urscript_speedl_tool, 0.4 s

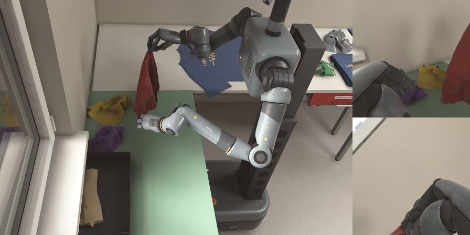R -38 897 1283, -70 72 -4, -72 -70 -3, 0, tips 14 41 123, 23 45 123, 6 54 125, -13 48 121. L -21 1146 1076, 3 80 60, 99 6 -13, 59, tips 17 -9 124, 27 -84 125, 6 -85 124, -16 -85 121. Base. Camera 2133, 6 72 70, 100 -8 0

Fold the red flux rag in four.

speedl(in_tool([0.008, 0.033, -0.010, 0.00, -0.10, 0.08]), a=5) # right
rq_move(254) # right
set_thumb([0.000, 0.000, 0.000]) # right
set_index([0.000, 0.000, 0.000]) # right
set_middle([0.000, 0.000, 0.000]) # right
set_ring([0.000, 0.000, 0.000]) # right
speedl(in_tool([0.050, 0.015, 0.017, 0.25, 0.37, -0.23]), a=5) # left
rq_move(97) # left
set_thumb([0.000, 0.000, 0.000]) # left
set_index([0.000, 0.000, 0.000]) # left
set_middle([0.000, 0.000, 0.000]) # left
set_ring([0.000, 0.000, 0.000]) # left
set_base([0.000, 0.000, 0.000])
